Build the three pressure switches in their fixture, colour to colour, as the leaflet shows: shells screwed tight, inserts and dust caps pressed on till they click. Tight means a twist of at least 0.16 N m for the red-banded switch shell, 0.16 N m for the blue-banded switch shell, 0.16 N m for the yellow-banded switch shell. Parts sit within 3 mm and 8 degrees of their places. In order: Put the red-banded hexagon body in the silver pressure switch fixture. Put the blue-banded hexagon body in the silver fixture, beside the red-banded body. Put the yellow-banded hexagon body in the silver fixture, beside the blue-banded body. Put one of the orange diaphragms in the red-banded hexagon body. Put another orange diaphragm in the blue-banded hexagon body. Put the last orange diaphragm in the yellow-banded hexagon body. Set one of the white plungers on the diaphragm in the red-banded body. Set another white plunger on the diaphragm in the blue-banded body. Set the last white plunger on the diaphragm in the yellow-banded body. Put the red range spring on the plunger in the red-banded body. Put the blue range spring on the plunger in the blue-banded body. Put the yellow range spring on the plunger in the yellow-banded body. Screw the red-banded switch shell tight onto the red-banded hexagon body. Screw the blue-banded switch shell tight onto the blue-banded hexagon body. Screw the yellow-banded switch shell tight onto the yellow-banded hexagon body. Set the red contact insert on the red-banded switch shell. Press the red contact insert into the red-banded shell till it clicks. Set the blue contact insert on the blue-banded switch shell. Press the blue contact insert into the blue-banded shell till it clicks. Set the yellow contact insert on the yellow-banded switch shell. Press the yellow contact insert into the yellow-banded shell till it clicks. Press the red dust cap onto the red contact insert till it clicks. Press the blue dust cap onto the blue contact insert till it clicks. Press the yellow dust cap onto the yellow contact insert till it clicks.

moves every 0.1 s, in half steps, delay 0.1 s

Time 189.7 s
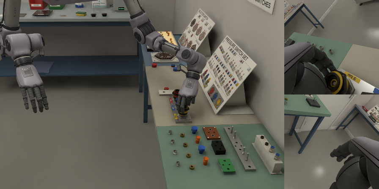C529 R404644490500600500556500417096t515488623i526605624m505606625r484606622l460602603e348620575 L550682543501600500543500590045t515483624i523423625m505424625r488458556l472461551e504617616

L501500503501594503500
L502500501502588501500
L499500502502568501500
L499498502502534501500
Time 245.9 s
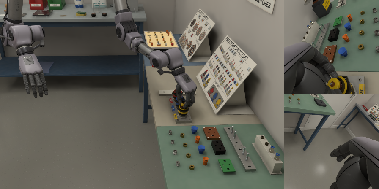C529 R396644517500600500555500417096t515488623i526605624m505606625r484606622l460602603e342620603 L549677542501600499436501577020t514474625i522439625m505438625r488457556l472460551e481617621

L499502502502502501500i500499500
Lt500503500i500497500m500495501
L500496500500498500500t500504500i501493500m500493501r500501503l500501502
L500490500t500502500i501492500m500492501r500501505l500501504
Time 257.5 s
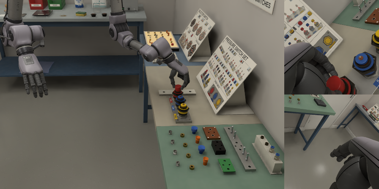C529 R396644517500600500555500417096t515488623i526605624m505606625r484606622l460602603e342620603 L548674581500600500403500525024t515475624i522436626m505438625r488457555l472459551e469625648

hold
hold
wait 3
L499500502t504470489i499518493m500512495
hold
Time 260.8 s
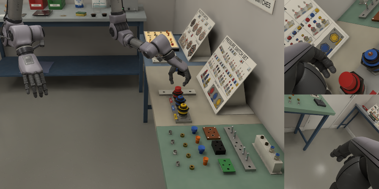C529 R396644517500600500555500417096t515488623i526605624m505606625r484606622l460602603e342620603 L548672589500600500402500521049t515486624i523422625m505424624r489459561l473461554e469625653

L509502607500488500500m500498501r500500504
L509504607500488500500m500499500r500500502l500501504
L509506607502488501500
L509508607502488501500
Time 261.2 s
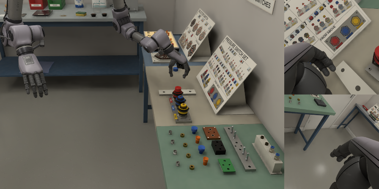C529 R396644517500600500555500417096t515488623i526605624m505606625r484606622l460602603e341620603 L550672612500600500401500512051t515487625i523420626m505421625r489460566l473462559e472622676

L508508609500488500500
L508510611500488500500
L507512606500488500500
L508512609500488500500
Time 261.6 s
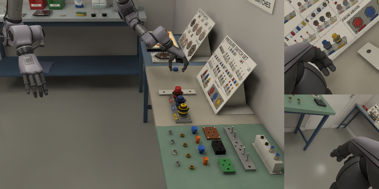C529 R396644517500600500555500417096t515488623i526605624m505606625r484606622l460602603e341620603 L551674636500600500400500503051t515486625i523420626m505420625r489460566l473462560e478611699

L508514609500488500500
L509516607500488500500
L509518607500486500500
L508520603502486501500
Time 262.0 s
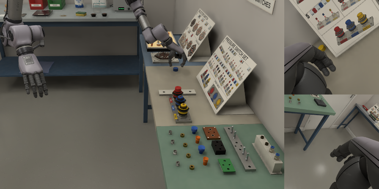C529 R396644517500600500555500417096t515488623i526605624m505606625r484606622l460602603e341620603 L553677659500600500400500494051t515486625i523420626m505420625r489460566l473462560e486593717

L508524598502488501500
L506528580500490500500
L503528556500490500500
L500518530
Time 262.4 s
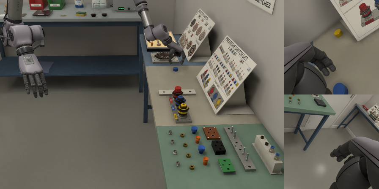C529 R396644517500600500555500417096t515488623i526605624m505606625r484606622l460602603e341620603 L555682677500600500401500486051t515486625i523420626m505420625r489460566l473462560e490582723

hold
hold
hold
hold
hold
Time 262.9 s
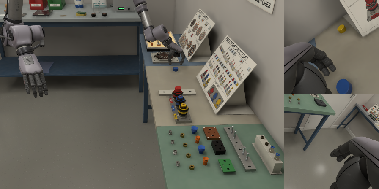C529 R396644517500600500555500417096t515488623i526605624m505606625r484606622l460602603e342620603 L555684681500600500401500484051t515486625i523420626m505420625r489460566l473462560e490582723

L503514499t500496500i500504500m500503500
L503528497t500495500i500505500m500505500
L502534494t500495500i500505500
L501532498t500495500i499505500m500505500
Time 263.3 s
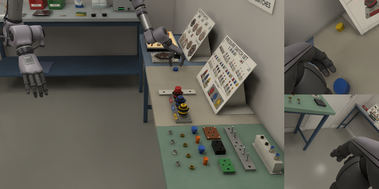C529 R396644517500600500555500417096t515488623i526605624m505606625r484606622l460602603e342620603 L555688680500600500401500484044t515483625i523424626m505424625r489460566l473462560e487586722

L500526500t500495500i499506500m500505500
L500520500t500495500i499506500m500505500
L500512500t500495500i499506500m500505500
Lt500495500i499506500m500505500
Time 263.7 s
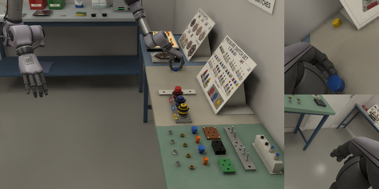C529 R396644517500600500555500416096t515488623i526605624m505606625r484606622l460602603e342620603 L555693680500600500401500484032t515477625i522431626m505430625r489460566l473462560e484593718

Lt500494500i499506500m500505500
Lt500499499i500501499m500505500
L501496498500502500500t500497499i500503499m500501500
L500480489498506499500t501485496i499508498m500505498r500500499l500500499
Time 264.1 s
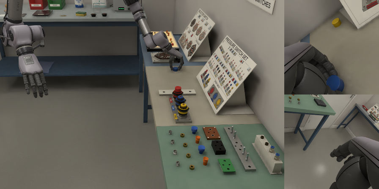C529 R396644517500600500555500417096t515488623i526605624m505606625r484606622l460602603e342620603 L555693680500600500401500484027t515476625i522434626m505434626r489460566l473462560e483593718

L499460474498512499500t503473492i499514497m500509496r500500497l500500497
L498452446500514500500t504466488i499518495m500514494
L496454422500516500500i499518494m500514494r500500497
L494458402500518500500i498519493r500500497l500500498
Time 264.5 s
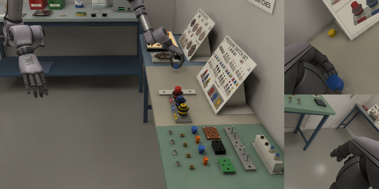C529 R396645517500600500555500417096t515488623i526605624m505606625r484606622l460602603e342620603 L555685672500600500400500492024t514473624i522434626m505434625r489460563l473462557e486589720

L495462401500518500500l500500498
L494466398500516500500t504471490i499517494m500512495r500500497l500500498
L493470394500516500500t504477493i499514496m500509496r500499497l500500498
L493474394500518500500l500499498
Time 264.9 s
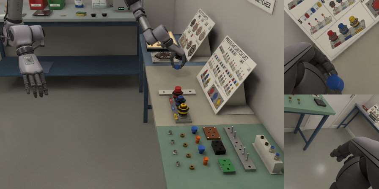C529 R396644517500600500555500416096t515488623i526605624m505606625r484606622l460602603e342620603 L553677650500600500400500505024t514473625i522435626m505435625r489460560l473462555e486595715

L492476395499518502500r500499497l500499498
L493476394499518502500r500499498l500499498
L494478392500516500500
L493480394500516500500
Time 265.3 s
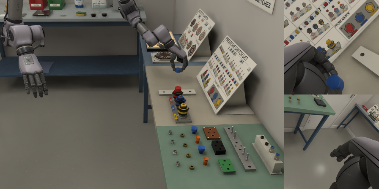C529 R396644517500600500555500416096t515488623i526605624m505606625r484606622l460602603e342620603 L552672627500600500402500518024t515474625i522434626m505435625r488458557l473461552e481609700

L493482394500518500500r500499499l500499499
L496484392500518500500
L494486390498516499500
L493490394498516499500
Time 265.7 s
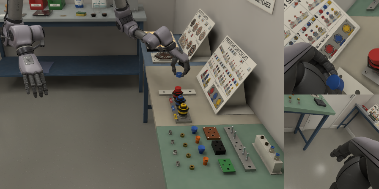C529 R396644517500600500555500416096t515488623i526605624m505606625r484606622l460602603e342620603 L551668604500600500405500531024t515474625i522434626m505435625r488457556l472460551e476621678

L493492394500518500500
L493494394500518500500
L494498392500518500500
L494506398500516500500t503475492i499515495m500510496
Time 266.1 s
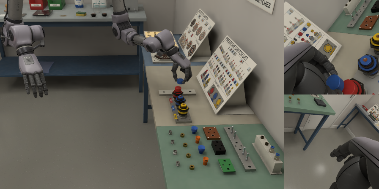C529 R396644517500600500555500416096t515488623i526605624m505606625r484606622l460602603e342620603 L549667580500600500410500543024t515474625i522434626m505435625r488457556l472460551e473625654

L494512409498516499500t503472490i499517494m500511495
L495522435498514499500t504469489i499518494m500513495
L498530463500510500500t504468488i498519494
L499522485500506500500
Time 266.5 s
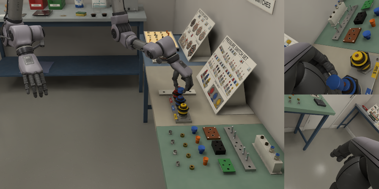C529 R396644517500600500555500416096t515488623i526605624m505606625r484606622l460602603e342620603 L548670563500600500415499553024t514473624i522434626m505435625r488457556l472460551e473623637

hold
L500502500t504471490i499517494m500512495
Lt503477493i499514495m500509496
hold
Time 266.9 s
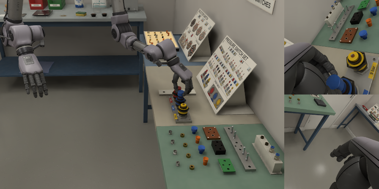C529 R396644517500600500555500417096t515488623i526605624m505606625r484606622l460602603e342620603 L548672562500600500416500554024t514473624i522434626m505435625r488457556l472460551e474623636

L499502502
L497506501
L498512499
L500514500
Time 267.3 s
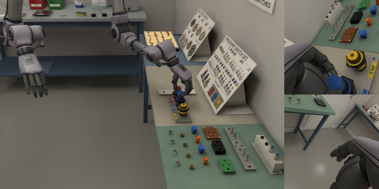C529 R396644517500600500555500417096t515488623i526605624m505606625r484606622l460602603e342620603 L548673562500600500416500554024t514474625i522434626m505435625r488457556l472460551e474623636

L500514500
L500512500
hold
hold
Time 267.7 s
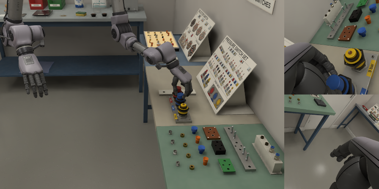C529 R396644517500600500555500417096t515488623i526605624m505606625r484606622l460602603e342620603 L548676562500600500416500554024t514474625i522434626m505435625r488457556l472460551e474623636

hold
L500504500
L500508500
L499512502
L499516502t504475492i499515496
